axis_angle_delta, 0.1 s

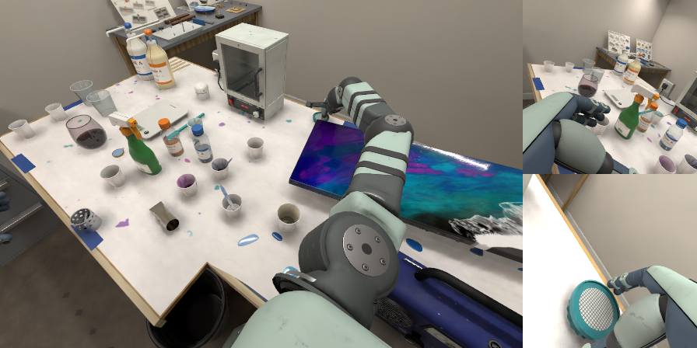R 350 -836 882, 13 -7 -99, 35 -93 11, 81, tips 13 -8 104, 20 86 105, 5 87 105, -9 34 55. L 525 19 1129, -19 -90 -40, -98 19 5, 81, tips 13 10 103, 18 -89 104, 3 -90 105, -11 -90 102. Base. Head -53 50. Camera 102 -98 1429, 39 -50 -78, -80 -60 -1

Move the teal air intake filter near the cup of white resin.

right position: 0.5 0.2 0.0; rotation: -0.27 0.13 0.95 0.3; thumb: 0.0 0.0 0.0; index: 0.0 0.1 0.0; middle: 0.0 0.0 0.0; ring: 0.0 0.0 0.0
left position: 0.0 0.0 0.0
base: 0.0 0.0 0.0
